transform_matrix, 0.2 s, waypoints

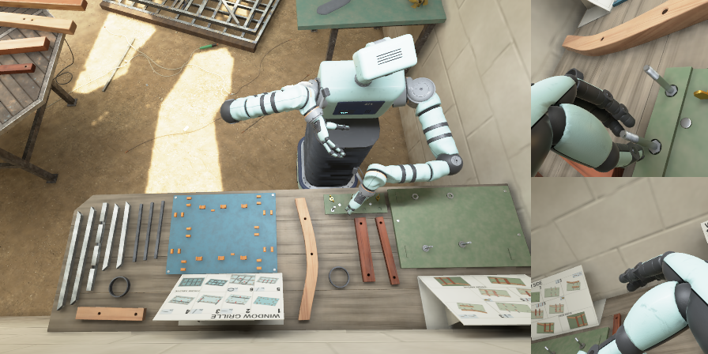R 376 -117 1271, 23 91 -35, 97 -25 -1, 81, tips 13 -10 103, 18 89 104, 3 90 105. L 501 -29 911, 0 0 -100, -83 55 0, 17, tips 12 -25 105, 20 -54 105, 6 -54 105. Base. Camera 830 -328 2136, -36 -5 -93, -1 100 -5
right matrix: 0.092 0.969 0.231 0.376 0.333 -0.249 0.909 -0.117 0.938 -0.007 -0.346 1.271; gripper: 0.081; thumb: 0.013 -0.010 0.103; index: 0.018 0.089 0.104; middle: 0.003 0.090 0.105
left matrix: -0.551 -0.835 -0.001 0.501 -0.835 0.551 0.003 -0.029 -0.002 0.003 -1.000 0.911; gripper: 0.017; thumb: 0.012 -0.025 0.105; index: 0.020 -0.054 0.105; middle: 0.006 -0.054 0.105
base: 0.000 0.000 0.000

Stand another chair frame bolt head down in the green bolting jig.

right matrix: 0.095 0.968 0.233 0.376 0.330 -0.251 0.910 -0.117 0.939 -0.009 -0.343 1.271
left matrix: -0.552 -0.834 -0.002 0.501 -0.834 0.552 0.001 -0.029 0.000 0.002 -1.000 0.909; thumb: 0.013 -0.025 0.105; index: 0.020 -0.053 0.105; middle: 0.006 -0.055 0.105
